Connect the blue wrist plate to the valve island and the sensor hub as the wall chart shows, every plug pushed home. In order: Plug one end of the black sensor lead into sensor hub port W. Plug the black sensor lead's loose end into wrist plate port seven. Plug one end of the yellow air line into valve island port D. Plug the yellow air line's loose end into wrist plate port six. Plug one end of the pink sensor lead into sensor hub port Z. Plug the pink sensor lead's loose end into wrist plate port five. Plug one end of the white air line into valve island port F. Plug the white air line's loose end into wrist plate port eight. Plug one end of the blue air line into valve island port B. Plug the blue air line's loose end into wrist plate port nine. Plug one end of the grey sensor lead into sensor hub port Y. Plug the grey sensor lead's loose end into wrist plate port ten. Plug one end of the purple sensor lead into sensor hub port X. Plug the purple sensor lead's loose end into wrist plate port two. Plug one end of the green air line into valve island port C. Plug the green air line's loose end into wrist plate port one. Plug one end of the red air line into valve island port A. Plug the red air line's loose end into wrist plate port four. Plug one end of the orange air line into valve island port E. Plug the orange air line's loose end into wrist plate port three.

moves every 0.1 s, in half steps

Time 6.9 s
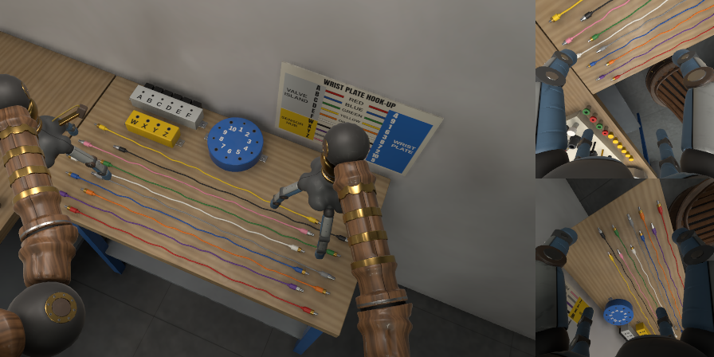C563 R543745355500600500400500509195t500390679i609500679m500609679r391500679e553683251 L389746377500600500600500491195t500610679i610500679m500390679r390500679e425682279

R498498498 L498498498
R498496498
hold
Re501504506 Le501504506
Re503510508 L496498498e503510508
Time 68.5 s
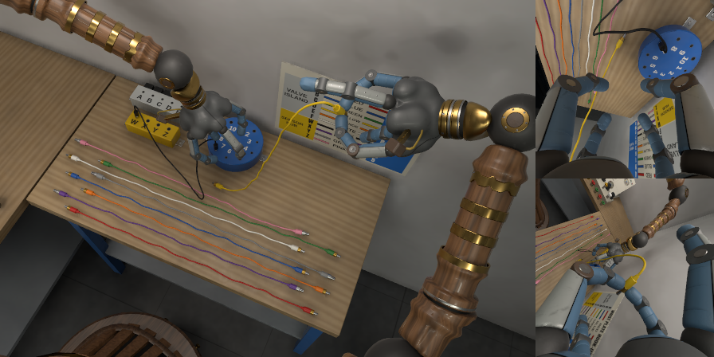C563 R539663367420546537524467591007t500487661i615500677m500514661r371500671e558689261 L486759405537592491439532572080t500549679i550500679m500450679r450500679e366648424

R490424497516492514500 L515506476505532489500e506524501
R490438497513494512500 L516508470505532489500e508528499
R492450497509494511500 L517516460503530490500e516530500
R494464499507496509500 L521530444503528492500
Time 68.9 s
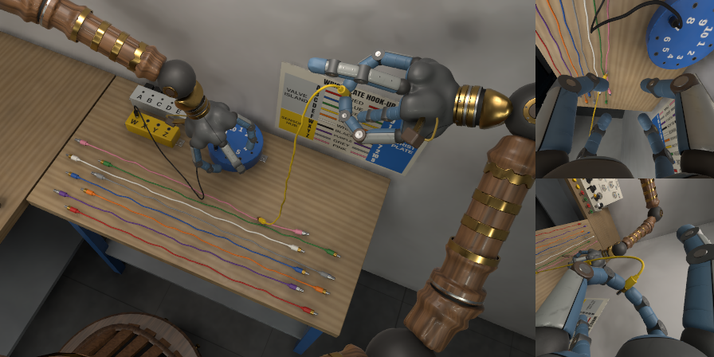C563 R538650366414536537522462590007t500487661i615500677m500514661r371500671e559686264 L491762397541590485461533586080t500550679i550500679m500450679r450500679e368653424

R496474500505498505500 L524540434503524492500
R496490498 L516542435502514496500
L510532449502506498500
L504524464
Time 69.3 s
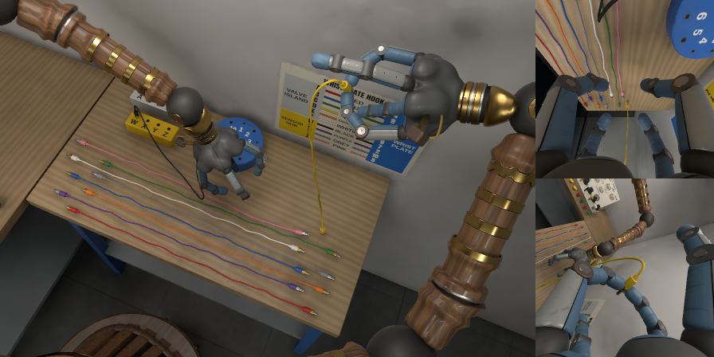C563 R538648366414534537522460589007t500487661i615500677m500514661r371500671e559685265 L495771384541589482470532590080t500549679i550500679m500450679r450500679e375660423

L501516476e517516496
L499508488e512506497
hold
hold
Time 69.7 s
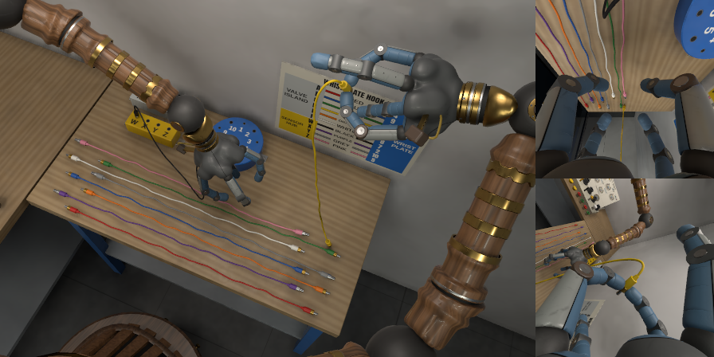C563 R538648366414534537522460589007t500487661i615500677m500514661r371500671e559685265 L495773382542589482470532590080t500549679i550500679m500450679r450500679e377662423

hold
hold
hold
R494498499
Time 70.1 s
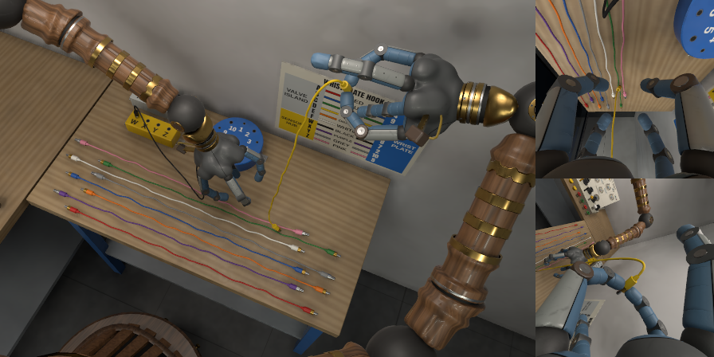C563 R538648366414534537522460589007t500487661i615500677m500514661r371500671e559685265 L495773382542589482470532590080t500549679i550500679m500450679r450500679e377662423

R492498501
hold
hold
hold
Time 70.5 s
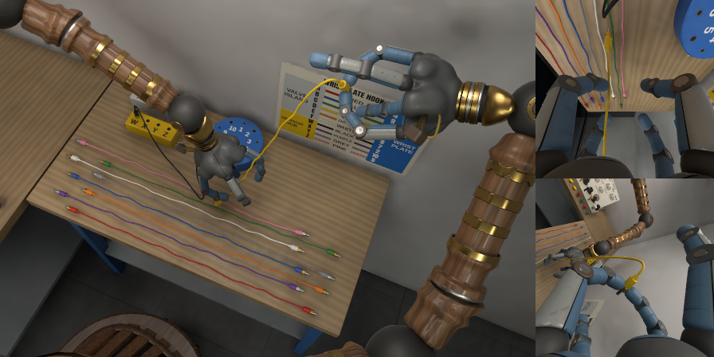C563 R538648366414534537522460589007t500487661i615500677m500514661r371500671e559685265 L495773382542589482470532590080t500549679i550500679m500450679r450500679e377662423

hold
hold
hold
hold
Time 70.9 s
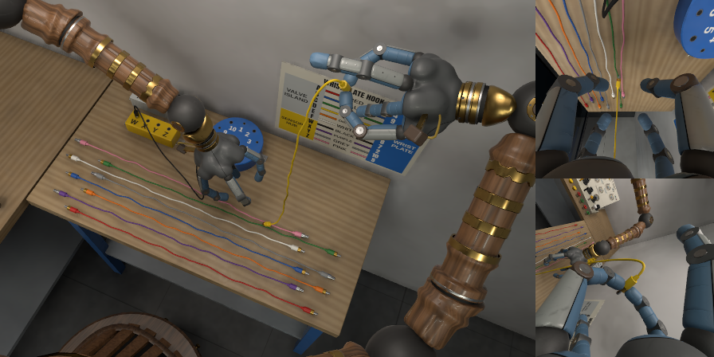C563 R538648366414534537522460589007t500487661i615500677m500514661r371500671e559685265 L495773382542589482470532590080t500549679i550500679m500450679r450500679e377662423

hold
hold
hold
hold
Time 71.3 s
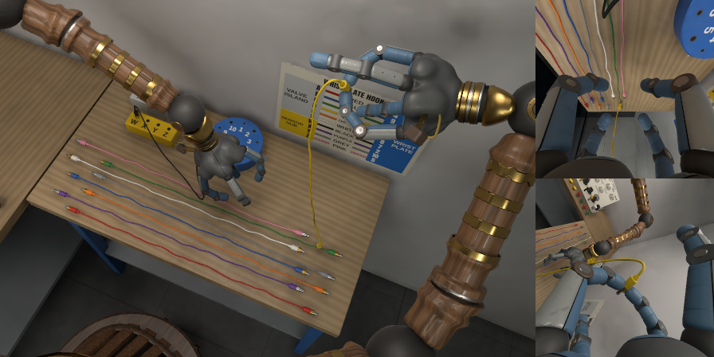C563 R538648366414534537522460589007t500487661i615500677m500514661r371500671e559685265 L495773382542589482470532590080t500549679i550500679m500450679r450500679e377662423

hold
hold
hold
hold
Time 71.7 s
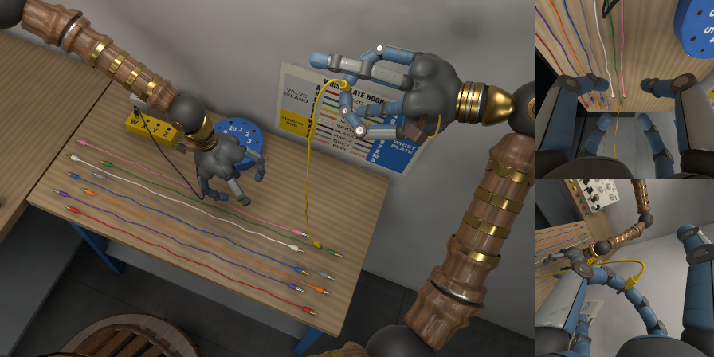C563 R538648366414534537522460589007t500487661i615500677m500514661r371500671e559685265 L495773382542589482470532590080t500549679i550500679m500450679r450500679e377662423

hold
hold
hold
hold
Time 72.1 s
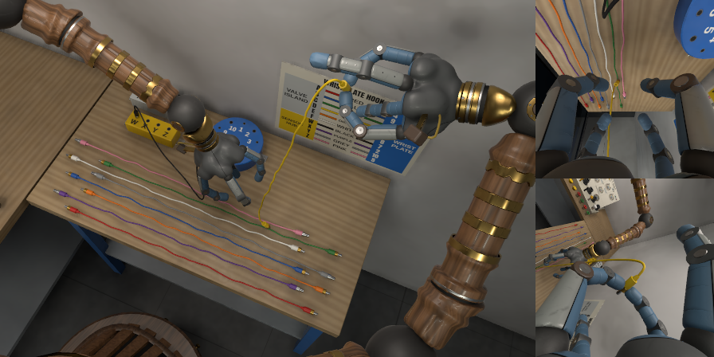C563 R538648366414534537522460589007t500487661i615500677m500514661r371500671e559685265 L495773382542589482470532590080t500549679i550500679m500450679r450500679e377662423

hold
hold
hold
hold
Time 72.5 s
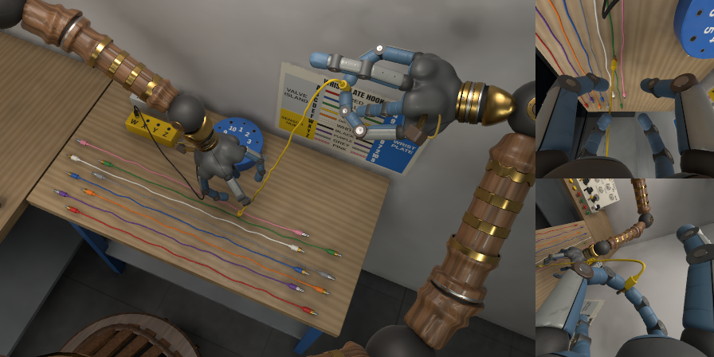C563 R538648366414534537522460589007t500487661i615500677m500514661r371500671e559685265 L495773382542589482470532590079t500549679i550500679m500450679r450500679e377662423

hold
hold
hold
hold
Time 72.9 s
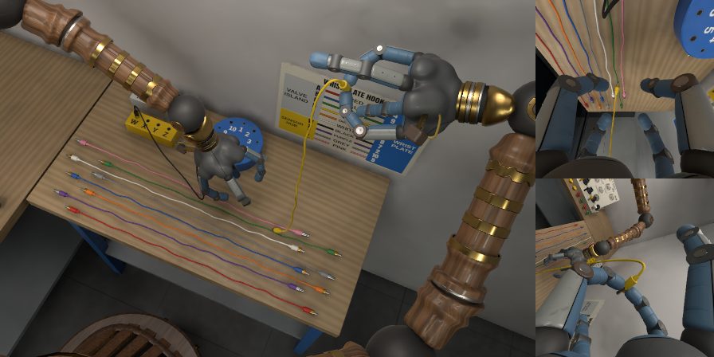C563 R538648366414534537522460589007t500487661i615500677m500514661r371500671e559685265 L495773382542589482470532590079t500549679i550500679m500450679r450500679e377662423

hold
hold
hold
hold
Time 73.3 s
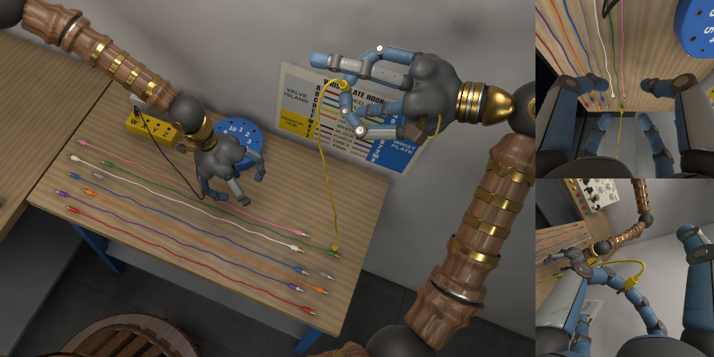C563 R538648366414534537522460589007t500487661i615500677m500514661r371500671e559685265 L495773382542589482470532590079t500549679i550500679m500450679r450500679e377662423

hold
hold
hold
hold
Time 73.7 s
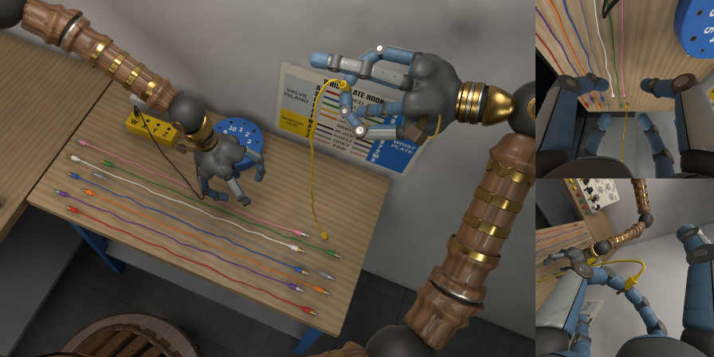C563 R538648366414534537522460589007t500487661i615500677m500514661r371500671e559685265 L495773382542589482470532590079t500549679i550500679m500450679r450500679e377662423

hold
hold
hold
hold
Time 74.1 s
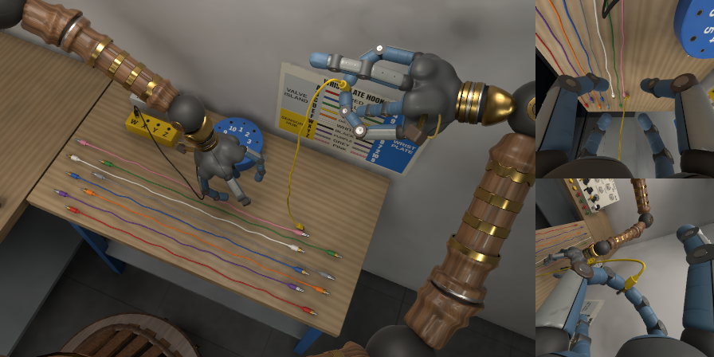C563 R538648366414534537522460589007t500487661i615500677m500514661r371500671e559685265 L495773382542589482470532590079t500549679i550500679m500450679r450500679e377662423

hold
hold
hold
hold
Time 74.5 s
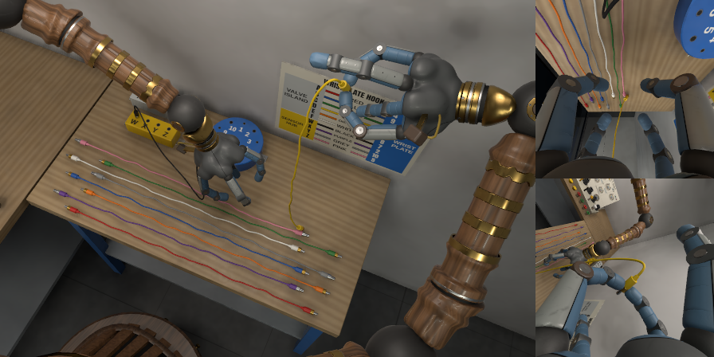C563 R538648366414534537522460589007t500487661i615500677m500514661r371500671e559685265 L495773382542589482470532590079t500549679i550500679m500450679r450500679e377662423

hold
hold
hold
hold
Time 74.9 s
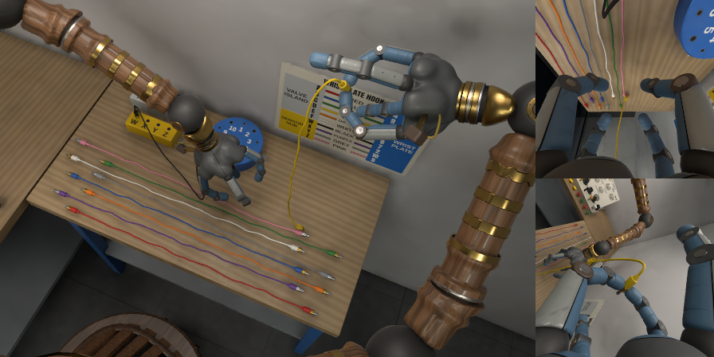C563 R538648366414534537522460589007t500487661i615500677m500514661r371500671e559685265 L495773382542589482470532590079t500549679i550500679m500450679r450500679e377662423

hold
hold
hold
hold
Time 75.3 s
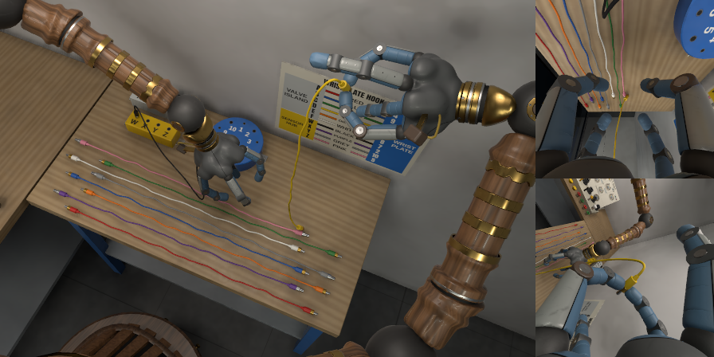C563 R538648366414534537522460589007t500487661i615500677m500514661r371500671e559685265 L495773382542589482470532590079t500549679i550500679m500450679r450500679e377662423

hold
hold
hold
hold
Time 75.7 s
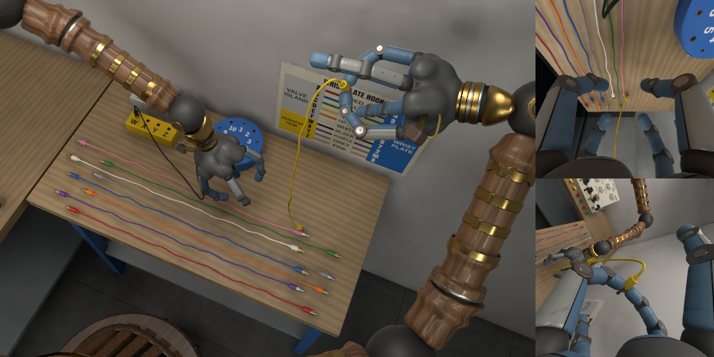C563 R538648366414534537522460589007t500487661i615500677m500514661r371500671e559685265 L495773382542589482470532590079t500549679i550500679m500450679r450500679e377662423

hold
hold
hold
R494494497
R494490497
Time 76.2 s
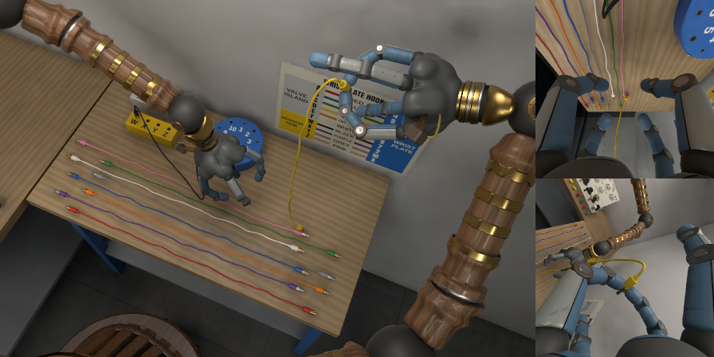C563 R538648366414534537522460589007t500487661i615500677m500514661r371500671e559685265 L495773382542589482470532590079t500549679i550500679m500450679r450500679e377662423

R496490500
R496490500
hold
hold
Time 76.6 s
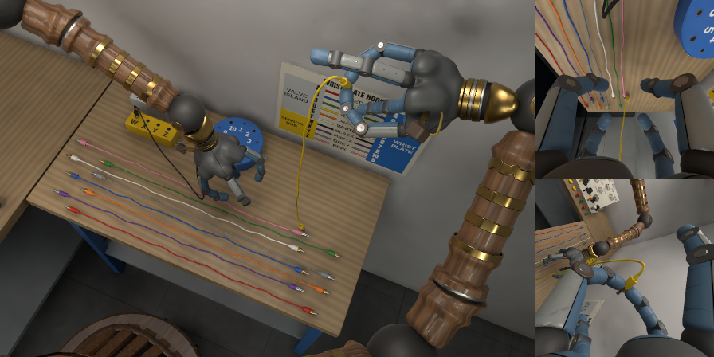C563 R538647366414534537522460589007t500487661i615500677m500514661r371500671e559684265 L495773382542589482470532590079t500549679i550500679m500450679r450500679e377662423

hold
hold
hold
hold
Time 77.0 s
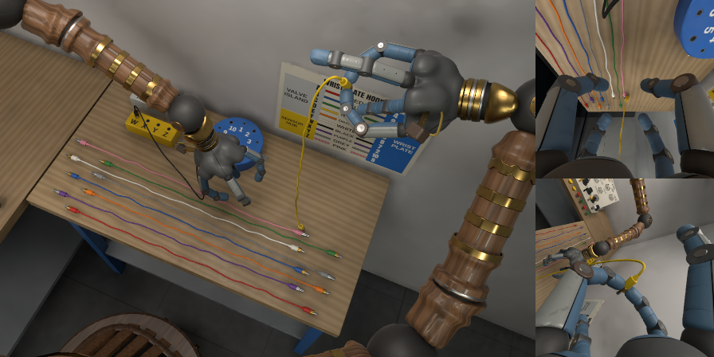C563 R538647366414534537522460589007t500487661i615500677m500514661r371500671e559684265 L495773382542589482470532590079t500549679i550500679m500450679r450500679e377662423

hold
hold
hold
hold
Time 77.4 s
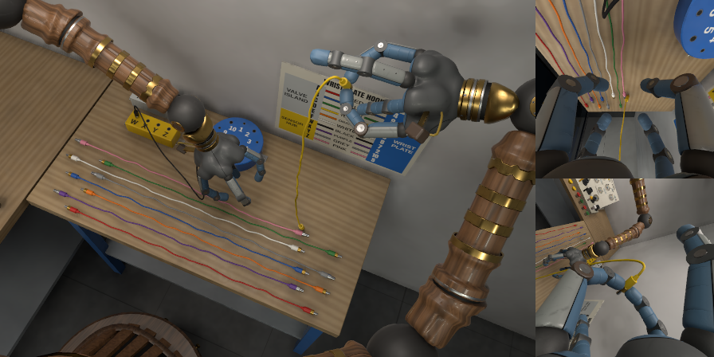C563 R538647366414534537522460589007t500487661i615500677m500514661r371500671e559684265 L495773382542589482470532590079t500549679i550500679m500450679r450500679e377662423

hold
hold
hold
L513512491502502498500t500495500i495500500m500504500r505500500
L534530482506502497500t500490500i489500500m500510500r510500500
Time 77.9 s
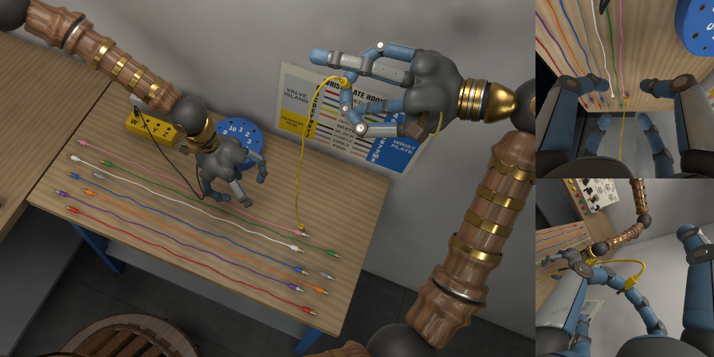C563 R537647366414534537522460589007t500487661i615500677m500514661r371500671e559684265 L498775381542589483471531591074t500546679i547500679m500453679r453500679e379663422

L551544474509502495500t500488500i488500500m500512500r512500500
L562550471513502493500t500488500i487500500m500512500r512500500e570548474
L566552468513502493500t500498499i497500499m500503499r503500499e574548468
L566552468513502493500t500493497i489500496m500510496r510500496e577548463
